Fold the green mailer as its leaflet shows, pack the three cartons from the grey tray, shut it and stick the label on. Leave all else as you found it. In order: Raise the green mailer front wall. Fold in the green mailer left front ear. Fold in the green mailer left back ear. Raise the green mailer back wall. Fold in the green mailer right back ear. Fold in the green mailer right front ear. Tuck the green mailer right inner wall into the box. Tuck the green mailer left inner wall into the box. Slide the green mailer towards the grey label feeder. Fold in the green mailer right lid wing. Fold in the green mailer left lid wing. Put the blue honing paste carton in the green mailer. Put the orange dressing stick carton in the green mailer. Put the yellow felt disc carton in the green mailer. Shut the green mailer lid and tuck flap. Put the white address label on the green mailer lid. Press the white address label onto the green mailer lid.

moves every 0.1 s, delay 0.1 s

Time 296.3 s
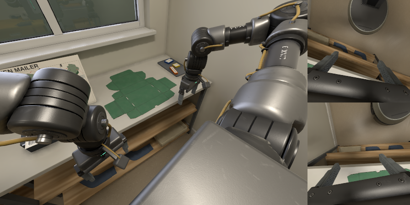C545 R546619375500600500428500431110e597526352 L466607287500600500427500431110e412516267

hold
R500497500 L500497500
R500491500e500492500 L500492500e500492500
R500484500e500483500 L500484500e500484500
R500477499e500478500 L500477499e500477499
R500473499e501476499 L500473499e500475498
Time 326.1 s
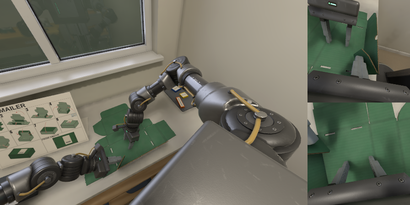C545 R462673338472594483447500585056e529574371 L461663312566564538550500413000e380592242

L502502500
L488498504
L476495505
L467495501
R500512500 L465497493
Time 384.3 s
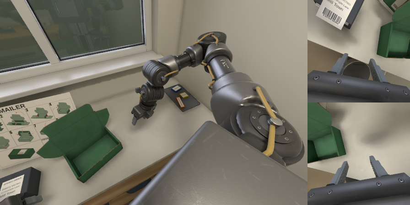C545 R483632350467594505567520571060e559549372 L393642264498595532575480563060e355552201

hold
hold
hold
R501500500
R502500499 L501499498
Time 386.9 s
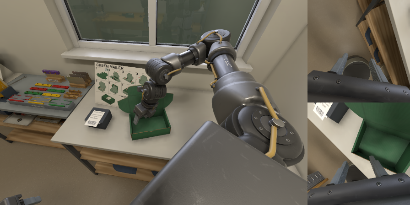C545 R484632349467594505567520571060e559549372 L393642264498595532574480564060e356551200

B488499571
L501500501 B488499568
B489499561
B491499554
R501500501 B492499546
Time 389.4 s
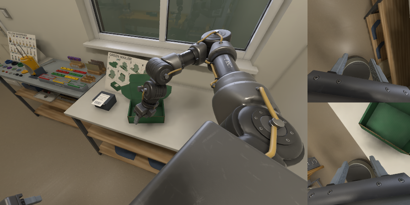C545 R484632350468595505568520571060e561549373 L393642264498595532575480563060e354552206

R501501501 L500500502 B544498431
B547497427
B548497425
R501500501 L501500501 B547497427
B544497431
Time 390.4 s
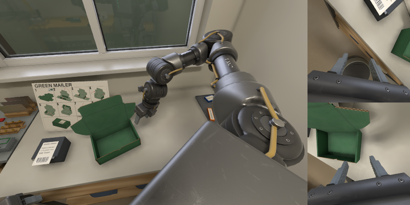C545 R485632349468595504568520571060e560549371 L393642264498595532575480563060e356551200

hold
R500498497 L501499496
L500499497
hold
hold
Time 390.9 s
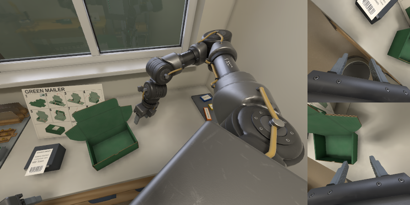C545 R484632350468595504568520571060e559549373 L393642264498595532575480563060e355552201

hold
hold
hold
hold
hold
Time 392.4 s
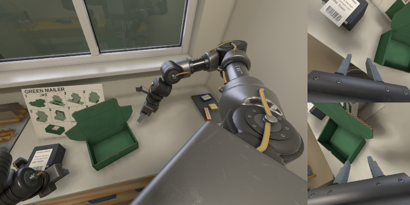C545 R482636357449585488508519598049e576557368 L409644293484591538582491557036e373552246

R489502525505476509503 L523504544502503508496e538505545
R486501528505479508500 L520510542502503507500e535511537
R485500531504481507506 L514518540502503506500
R484498531503482507500 L503529533502502504500
R485499530503483506500 L494539524
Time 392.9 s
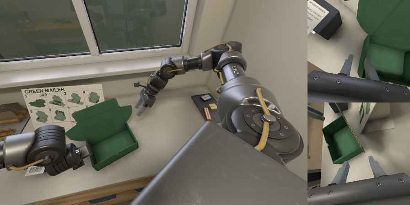C545 R475637371445579473468510594055e568558370 L419650315475587542585499553032e390560262

R485499526503485505500 L491546516
R486499520503488504500 L492545511501500500484
R488499514502492503500 L498533507
R491499509501495502500 L504518505500500500483
R495499504501497501500 L505511502e507506504
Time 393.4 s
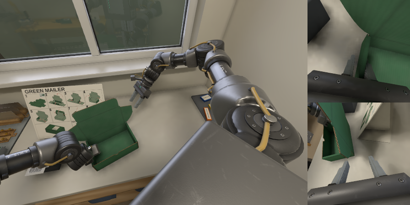C545 R469636382446576463447503585055e555558373 L417670323474587542585500553013e394574263

R498500501 L502511500
L499511499
L499511499
hold
hold
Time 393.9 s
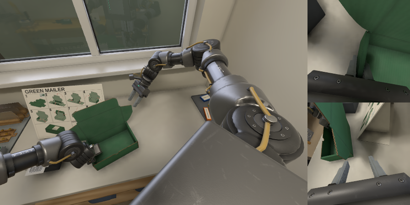C545 R468636383446576463446502584055e554558373 L418671323476588540585499552012e394573264

hold
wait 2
R499501501
R498501502
hold
hold
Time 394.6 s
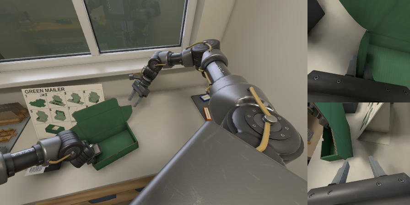C545 R467636384446576463446502584055e553558373 L418671323476589539585499552012e394573264

hold
R492501496 L498508501
R487501490e494498501 L498507501
R493500483500499501500
R504500480499500502500
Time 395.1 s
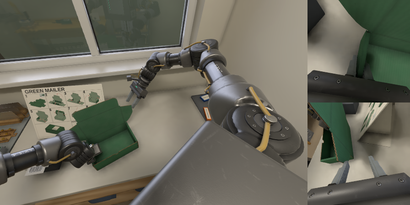C545 R465636379446575463445502584055e553557373 L418671323476589540585499552012e395573264

R508501477498500503500
R505500477498500503500
R498500479498500503500
R492501483497500503500
R488501486497500503500
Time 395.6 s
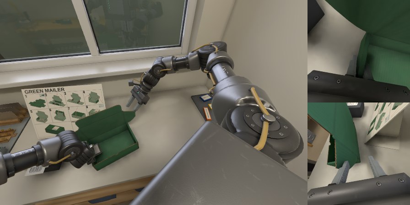C545 R466636369442571461446502584055e560560372 L418671323476588540585500552012e394573264

R485501487497500503500
R484501486498500503500
R483501485498500503493
R481501486498500504500
R481501487497500504479 L499508500503499503500
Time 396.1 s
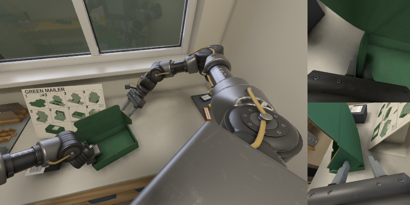C545 R459636362438567458445502584048e558563372 L418671323476588540585499552012e394573264

R481502487497501504500 L499508501
R480501488497501504482
R481501492498500503500
R482501496498500503490
R487501500499500502491
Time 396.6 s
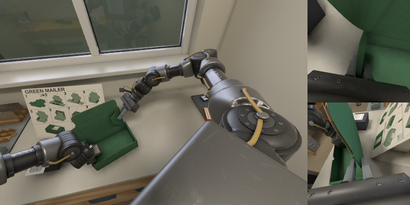C545 R450636357434561456445502584011e553567372 L418671323476588540585500552013e394573264

R492502503
R494502502
R496502501499500500518
hold
R500501501500501500531
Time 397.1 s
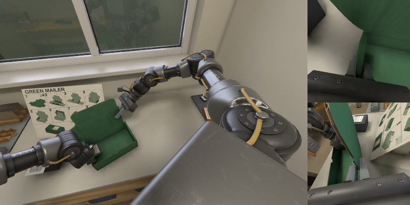C545 R449636358434560455445502583022e551568373 L418671323475588540585500553013e394573264

R509498505500501500500
R519496508500500500504 L499507501504500502509
R526495511 L499505501
R530496511500501500500 L500503501504500502513
R535500502500506500500 L499501501
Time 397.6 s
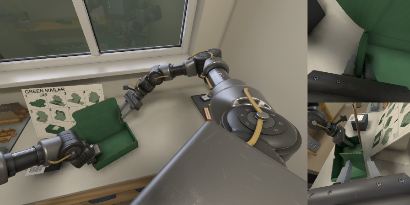C545 R459634361433560456446502584040e561565371 L418671323475588540585500553026e395573264

R537504490500511501500e548498488 L500498500503500502500
R533511477500518502500 L501488495
R525516469500524502503 L504475490
R516519465499529499500 L503461485502503501500
R506517468498531496509 L500455483502508500507
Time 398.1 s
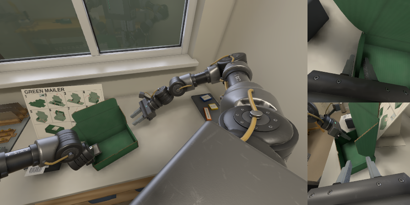C545 R473641349422560482478501598040e583569363 L420661320475587543586500551026e391567263

R491514475496532491500 L489462487502520499500
R479511482494532486516e451513516 L479473492503531499514
R474507487494528486500e435506520 L475481495504533498500
R476505491496522488500 L478486497504529498500
R480505492496519489506 L482487498504526498505
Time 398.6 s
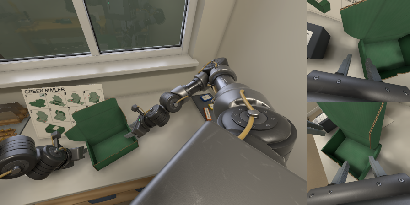C545 R465646339436575515533509594062e562574370 L411646316501584554600496503045e372556243

R483504492495519489500 L485487500504525498500
R483503493496519490500 L484489502504524499500e485493475
R482503494497519489500 L482490504503523499500
R480505494496520488507 L481491507503525498506
R477509492495525485500 L479491518504531498500
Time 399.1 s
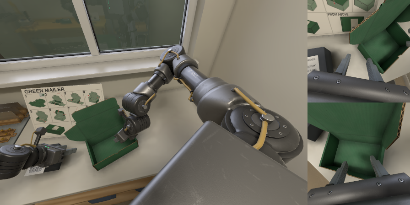C545 R456647335455586525560509579069e514560368 L403641317525581553593495464051e365553231

R476515491494527484500 L475490527505536498504
R479525496496522488500e447504469 L474490530505535498500
R484536503497514493500e475520482 L477492529504532498500
R489544507498508496500e489529489 L485494527503525499500
R492547509499505497500e496534492 L492496523502518500500
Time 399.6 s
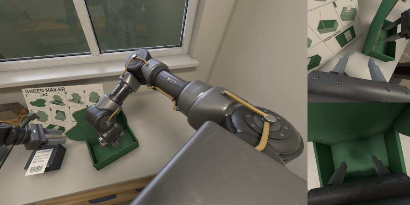C545 R446662334480594529584501555069e490565355 L391637332554576536558497419055e375555248

R494536506 L497498513501509500500
R497524501 L498499504501503500500
R499513499
R501510499
R501510500
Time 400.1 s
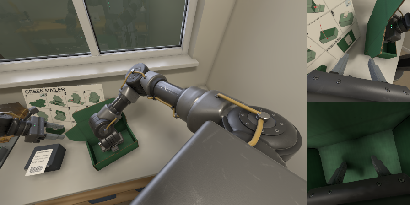C545 R443673336481594530585500553069e489574354 L390636335557576533551498414055e380558254

hold
hold
hold
hold
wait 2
L498501502
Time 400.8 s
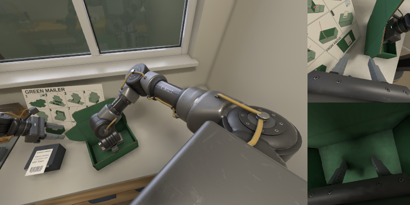C545 R443673336481593530585500553069e489574354 L390636335557576533551498414055e379558254

L498501503
hold
hold
hold
L505502503499499500500
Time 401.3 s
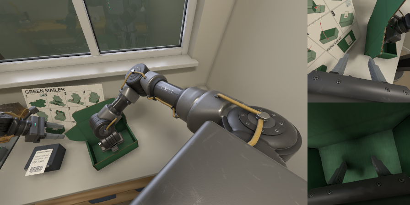C545 R443673336481593530585500553069e489574354 L390636336557576533551498414055e380558254

L512502504499498499500
L516502497500498498500
L515501487
L517500483501500498500
L520500486502500497500
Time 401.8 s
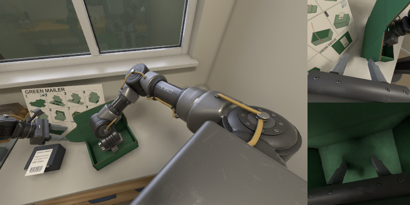C545 R443673336481593530585500553069e489574354 L398637332557574534553498416055e375555249

L520500494502500496500
L518500501502500496500
L517501505502500496500
L518501508502500496500
L519501510502500496500
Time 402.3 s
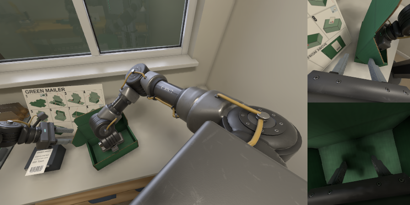C545 R443673336481593530585500553069e489574354 L407636331562569537553498415055e373557246

L519502510502500496493
L518502511502500496500
L518502512502500497478
L519502513502499497500
L519502514502499496482
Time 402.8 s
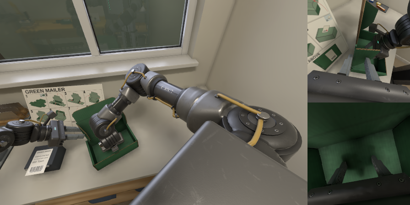C545 R443673336481593530585500553069e489574354 L416636335566564539553498415033e375561248

L515502514502500496500
L511502514502500497490
L505501513501500498500
L501501510501500499497
hold
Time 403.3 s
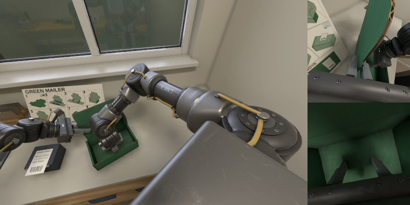C545 R444673336481594530585500553069e489574354 L420637340568561541553498415008e378565251

L501501505500500499518
L501501503
L499501501500500500530
L493500495
R501506500 L485498487500499500514
